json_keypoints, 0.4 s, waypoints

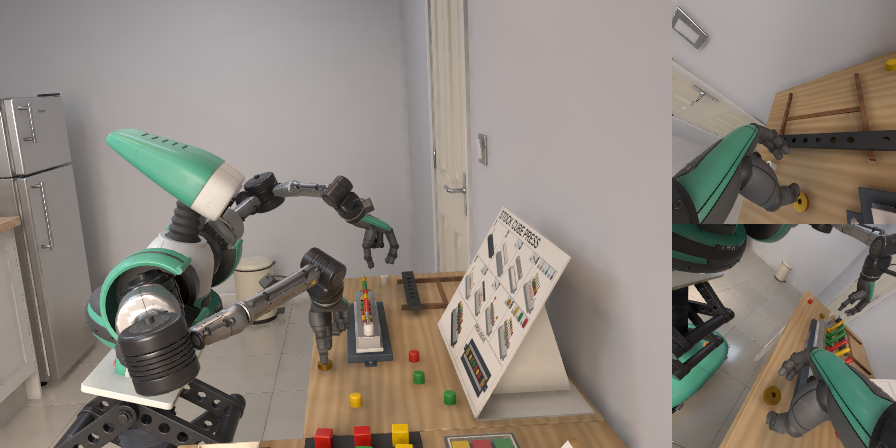R 394 -159 40, 0 0 -100, -1 100 0, 53, tips 15 12 125, 24 81 126, 7 81 125, -10 40 66, -22 39 59. L 529 265 96, 1 0 -100, -83 -55 -1, 43, tips 15 -18 124, 23 -76 125, 6 -76 125, -10 -40 66, -22 -39 59. Base. Camera 468 -1352 544, -3 98 -21, 100 1 -7
{"right": {"points": [393.9, -158.4, 160.1, 394.3, -195.3, 40.1, 393.7, -121.8, 40.0], "thumb": [14.8, 12.5, 124.6], "index": [24.1, 80.6, 125.7], "middle": [6.8, 81.3, 125.3], "ring": [-9.9, 39.9, 66.1], "little": [-21.6, 38.8, 59.4]}, "left": {"points": [528.2, 264.7, 215.6, 503.0, 247.3, 95.4, 555.3, 282.0, 95.9], "thumb": [14.8, -18.0, 124.4], "index": [23.3, -75.8, 125.0], "middle": [6.2, -75.8, 125.4], "ring": [-10.1, -40.0, 66.1], "little": [-21.6, -39.1, 59.1]}, "base": [0.0, 0.0, 0.000]}

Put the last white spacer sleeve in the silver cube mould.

{"right": {"points": [394.0, -158.4, 159.8, 394.3, -195.5, 39.9, 393.7, -121.8, 39.7], "thumb": [15.4, 11.9, 124.6], "index": [24.1, 80.7, 125.7], "middle": [6.8, 81.4, 125.2], "ring": [-9.9, 39.8, 66.2], "little": [-21.3, 38.8, 59.5]}, "left": {"points": [541.1, 369.5, 176.1, 521.1, 345.5, 56.1, 561.7, 393.6, 56.2], "thumb": [14.7, -18.1, 124.4], "middle": [6.2, -75.7, 125.3], "ring": [-10.0, -40.1, 66.0], "little": [-21.2, -38.9, 58.5]}}
